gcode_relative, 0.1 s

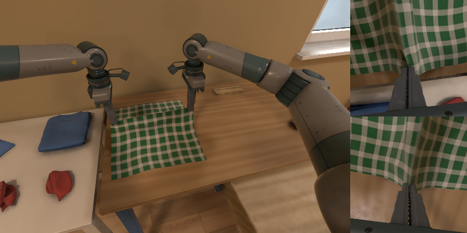R 663 -225 943, 1 0 -100, 100 0 1, 3. L 661 98 943, 1 0 -100, -100 0 -1, 2. Base. Head -14 41. Camera 139 -22 1385, 72 -19 -66, -25 -97 0

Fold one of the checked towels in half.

T1 G91 G1 X0.7 Y0.0 Z12.1 A-0.1 B-0.4 C0.0 S4.6
T2 G91 G1 X0.5 Y0.1 Z11.7 A0.0 B-0.5 C0.0 S0.0
